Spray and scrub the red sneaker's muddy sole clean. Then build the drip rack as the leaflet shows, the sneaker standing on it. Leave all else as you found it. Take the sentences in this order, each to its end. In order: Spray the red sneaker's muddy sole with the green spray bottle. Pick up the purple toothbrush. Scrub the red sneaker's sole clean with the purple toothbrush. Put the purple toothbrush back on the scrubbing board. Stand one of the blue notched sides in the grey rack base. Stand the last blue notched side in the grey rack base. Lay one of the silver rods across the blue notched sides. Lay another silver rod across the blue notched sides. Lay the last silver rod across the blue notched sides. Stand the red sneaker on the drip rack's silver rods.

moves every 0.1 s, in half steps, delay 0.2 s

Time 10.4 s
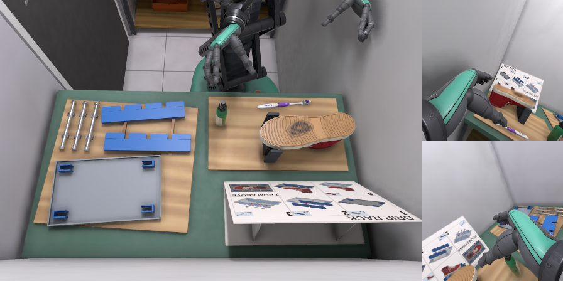C570 R516667357532539414412478457096t515488623i521606624m504606625r487607622l472604602e458669462 L601674406446537424434537565096t515512623i521394624m504394625r487393622l472396602e585656536

hold
B500497499
B501490496
B502481491
B502471487
B502462483
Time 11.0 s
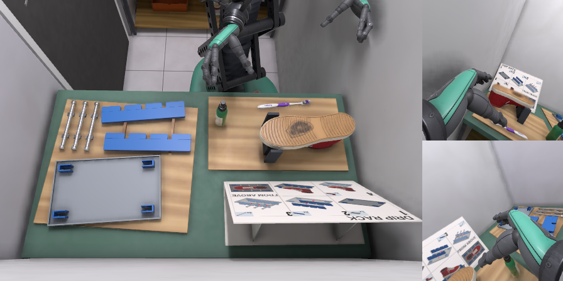C570 R512667356531539413412478459096t515488623i521606624m504606625r487607622l472604602e454669461 L598674404445536425434536566096t515512623i521394624m504394625r487393622l472396602e582656534

B503455480
B503450477
B503447476
B503445475
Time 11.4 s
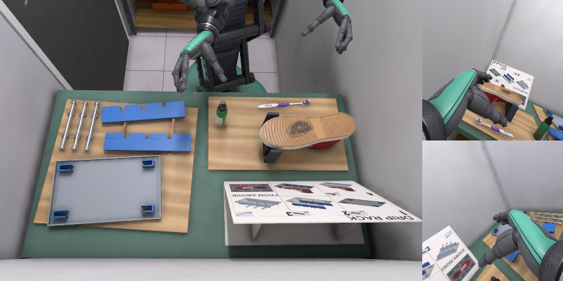C570 R489667349526539412409478464096t515488623i521606624m504606625r487607622l472604602e438669458 L577674392441537428438537570096t515512623i521394624m504394625r487393622l472396602e570656523

B504444475
B503446475
B503450477
B503455480
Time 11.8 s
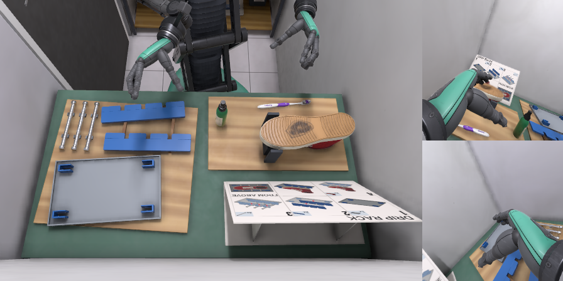C570 R459668343520539410407478470096t515488623i521606624m504606625r487607622l472604602e417669455 L551674379436537433443537574096t515512623i521394624m504394625r487393622l472396602e553656510

B503462483
B502470486
B501480490
B501489495
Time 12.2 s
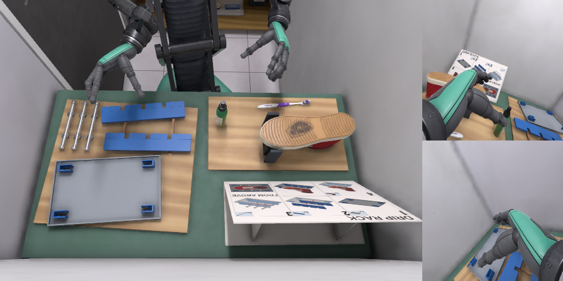C570 R437668340515539409406479475096t515488623i521606624m504606625r487607622l472604602e401669454 L531673371432537436447537577096t515512623i521394624m504394625r487393622l472396602e540656502

hold
hold
hold
hold
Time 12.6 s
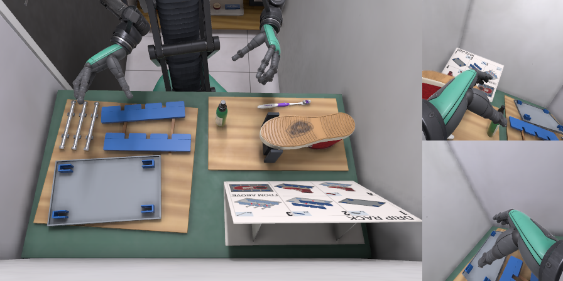C570 R435667339514539409405478476096t515488623i521606624m504606625r487607622l472604602e399669453 L528674370432537437448537577096t515512623i521394624m504394625r487393622l472396602e538656501

hold
hold
hold
hold
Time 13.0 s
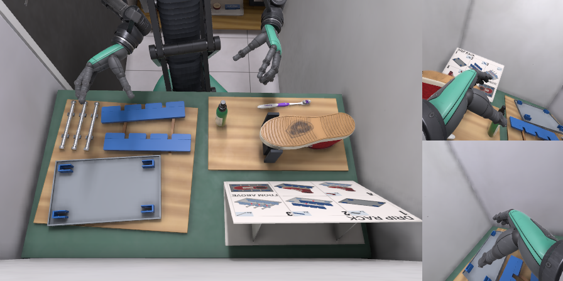C570 R434668339514539409405478476096t515488623i521606624m504606625r487607622l472604602e399669453 L528674370432537437448537577096t515512623i521394624m504394625r487393622l472396602e538656501

hold
R500506500e508506506 L500506500e486510499
R500520500e521518515 L498520500e464528496
R498538500e527534523 L498538500e454544492
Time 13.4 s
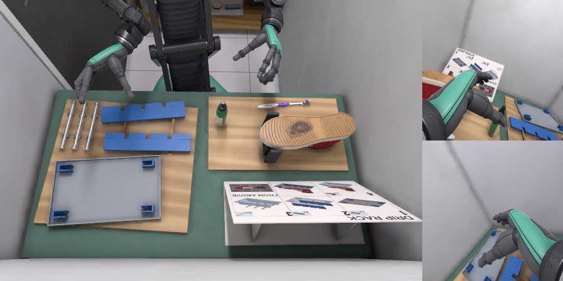C570 R435668339514539409405478476096t515488623i521606624m504606625r487607622l472604602e399670454 L528675370432537437448537577096t515512623i521394624m504394625r487393622l472396602e537656501

R498550500e529542523 L500548500e458552490
R500554500e527544519 L500552498e464552490
R502548500e525540517 L500548498e470548491
R500536500e523538515 L500536500e478542495
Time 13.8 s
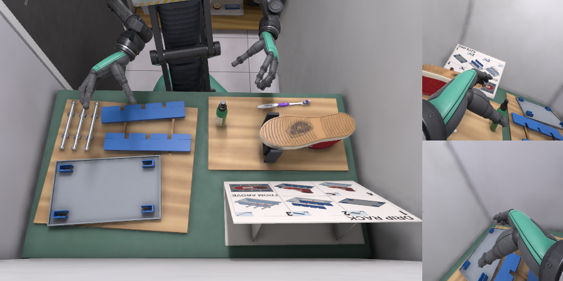C570 R434678339514539409405478476096t515488623i521606624m504606625r487607622l472604602e405677458 L528684370432537437448537577096t515512623i521394624m504394625r487393622l472396602e528666499

R500518500e525532513 L500518500e486532499
Re518514509 Le492516498
hold
hold
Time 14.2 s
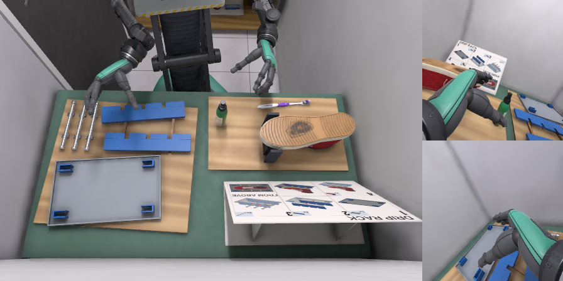C570 R435683339514539409405478476096t515488623i521606624m504606625r487607622l472604602e409684461 L528689370432537437448537577096t515512623i521394624m504394625r487393622l472396602e524673498

hold
hold
E508505
E529517
E555532
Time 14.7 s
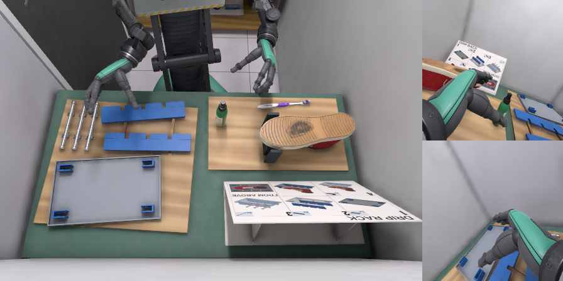C570 R435683339514539409405478476096t515488623i521606624m504606625r487607622l472604602e410683461 L528689370432537437448537577096t515512623i521394624m504394625r487393622l472396602e524673498

E569541
E562537
hold
hold
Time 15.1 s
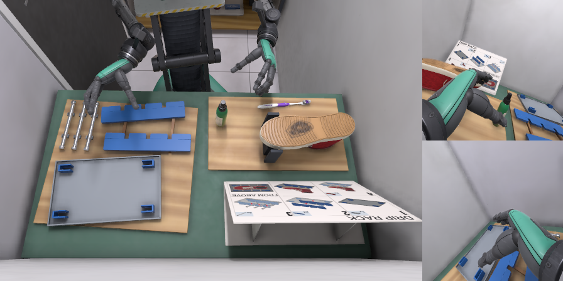C570 R435683339514539409405478476096t515488623i521606624m504606625r487607622l472604602e410683461 L528689370432537437448537577096t515512623i521394624m504394625r487393622l472396602e524673498

hold
hold
hold
hold
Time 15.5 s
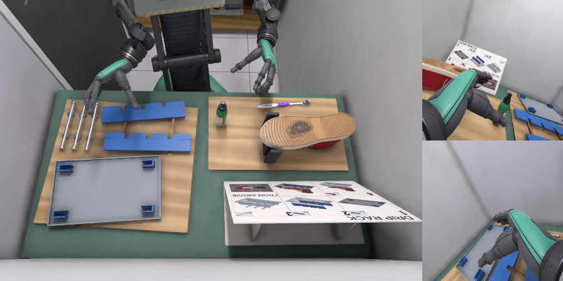C570 R435683339514539409405478476096t515488623i521606624m504606625r487607622l472604602e409683461 L528689370432537437448537577096t515512623i521394624m504394625r487393622l472396602e524673498

hold
Rt504502501i500502499
Rt531521502i501510496m500507499r500502499
Rt555551491i503526485m500518496r499512496l498504498
Rt556579471i505534477m500532489r497520491l494509493
Rt522590454i505529477m500537480r496533480l490515487
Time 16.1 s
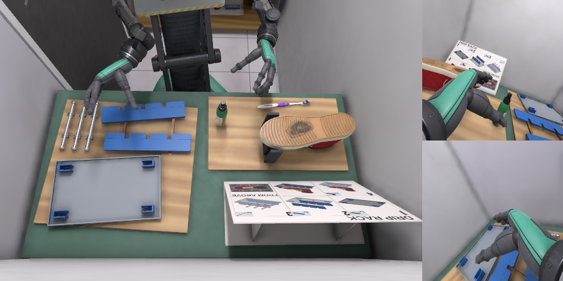C570 R435683339514539409405478476093t545506625i522614620m504614624r487610621l472605602e409683461 L528689370432537437448537577096t515512623i521394624m504394625r487393622l472396602e524673498

Rt491570459m501524485r496525482l490516485
Rt479539477i501506493m501512491l493511488
Rt488513493i499498502m500505496r499502497l497503496
Rt493498503i494478519m499485511r500495504l499500500
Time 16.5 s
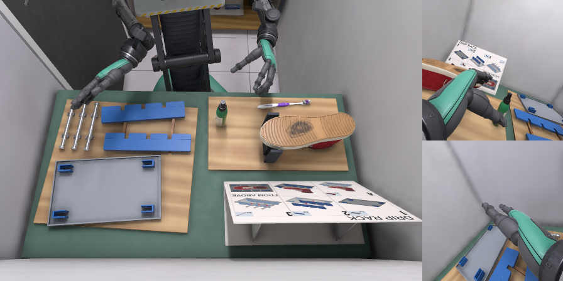C570 R435683339514539409405478476032t563599577i527643598m505649606r483640603l461621588e409683461 L528689370432537437448537577096t515512623i521394624m504394625r487393622l472396602e524673498

Rt492483511i490446530m499436519r502456518l502481513
Rt483468512i491421524m501401491r505414499l509445514
Rt472457503i497429510m502414456r506410463l516422487
Rt469459493i500459499m503455451r505445445l513439461
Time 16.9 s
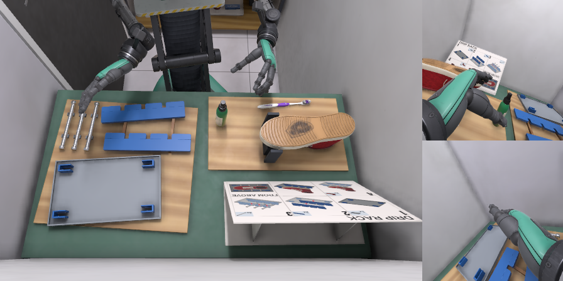C570 R435683339514539409405478476000t549579588i516579629m503568616r486573618l466584604e409683461 L528689370432537437448537577096t515512623i521394624m504394625r487393622l472396602e524673498

Rt478472493r502484460l511472462
Rt490488496i500495499m500499492l504496481
Rt497497499r500500495l501499494
R503500497500498500500t498498499i500495499m500500499l500500495e492504492 Lt500495501i500505501m500505500r500505500l500503502
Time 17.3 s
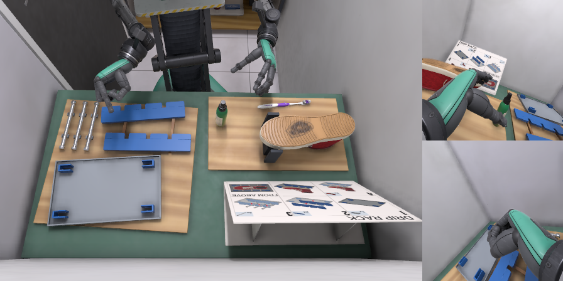C570 R435683339514539409405478476000t523546582i517553626m506543575r490540568l477538565e410683461 L528689370432537437448537577096t515512623i521394624m504394625r487393622l472396602e524673498

R509502488498494501500e476508475 L501500498499502502500t500490501i500510501m500511500r500511500l500508504e518502501
R520506472496488501500i500497499e459514452 L499502496501506504500t500489501i500512501m500512500r500512500l500509505e535504499
R535510454493480502500e463518438 L496504491503510505500t500494500i500505500m500510500r500510500l501508504e545506494
R548514438493474502500e477520434 L495506486502512507500t500495500i500504500m500505500r500505500l500501500e545510485
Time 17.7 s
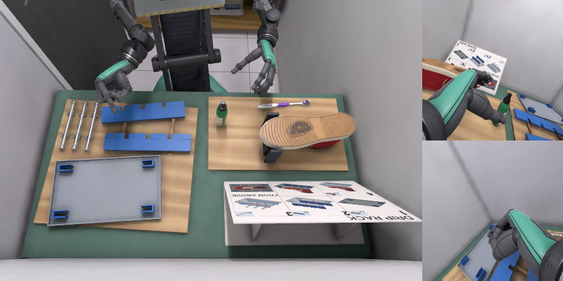C570 R437683337518538409407477472000t522544581i517547624m506544574r490540566l477538560e405685456 L528689369430536438449536578084t515503624i521404626m504403625r488403622l472402606e528673498

R558516425491468504500 L496506482502514509500t500493501i500503500m500501500l500502501
R562518417488464505500 L496506482504514509500t500498500i500501500m500501500
R564518416488462505500 L495506482504516509500t500495500i500502500m500502500
R565518414491462504500 L495506482504516509500t500489500i500505501m500504500
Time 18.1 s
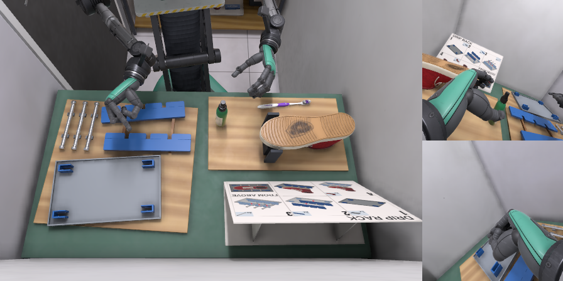C570 R449687322536532412415472455000t522544581i517547624m506544574r490540566l477538560e401689441 L527690366423533446455532583073t515496625i521408626m504408625r488408622l472407608e537676494

R565518414491462504500 L495506482504516509500t500501500i500501500m500501500
R567518414488462505500 L495506482504516509500m500499500
R568518417488462505500 L495506482502516509500
R570514426489462503500 L496506484502512509500
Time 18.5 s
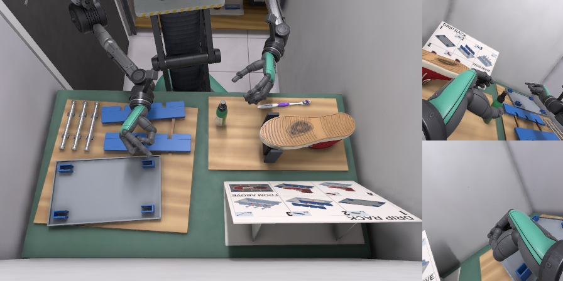C570 R463690304557527423431465437000t522544581i517547624m506544574r490540566l477538560e401691423 L525691363415528456463526589070t515494625i521410626m504410625r488408622l472407608e544680487

R572506441491462504500 L499504489504510509500
R580496466490462506500 L499504498504506507500
R588484491490462506500 L501502504504502507500
R594474511491460504500 L503502511502498507500
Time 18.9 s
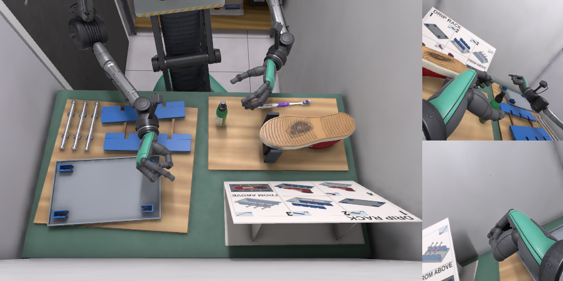C570 R479691292575523438451458424000t522544581i517547624m506544574r490540566l477538560e405689407 L524692361410523464468522592073t515497625i521409626m504409625r488408622l472407608e547682483

R597468524491460504500 L505500514502496507500
R600468529490462506500 L505500514505494505500
R602466530488462505500 L505500512505494505500
R600466529489462503500 L505502512504494507500
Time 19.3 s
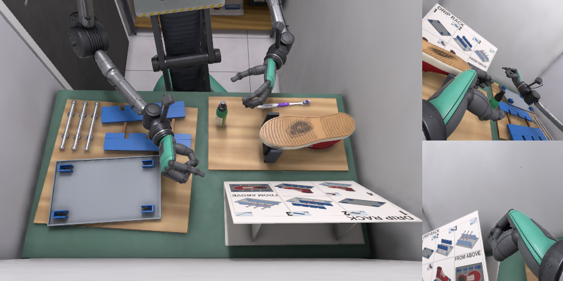C570 R503685297590522462477450416000t522544581i517547624m506544574r490540566l477538560e407686398 L525692364410520461465518592073t515497625i521409626m504409625r488408622l472407608e545681485

R598466529491462504500 L505502512504494507500
R600466529490462506500 L504506509505496505500
R600464529490462506500 L502512501505502504500
R600466529490462506500 L502524486508508502500
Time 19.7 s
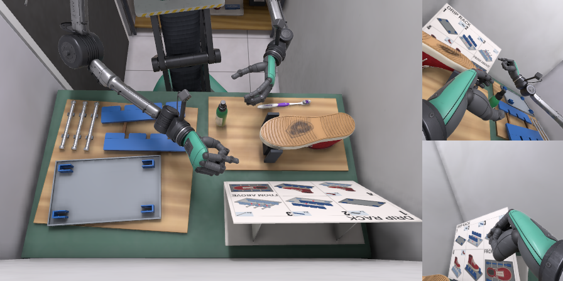C570 R521678303596522483498444417000t522544581i517547624m506544574r490540566l477538560e408675379 L526693365410517459461514591073t515497625i521409626m504409625r488408622l472407608e543679488

R600466527490460506500 L500538469512514501500
R597466526490462506500 L497546458515518500500
R585470523492468506500 L496548455513518497500
R567476520495474505500 L496540462511516497500
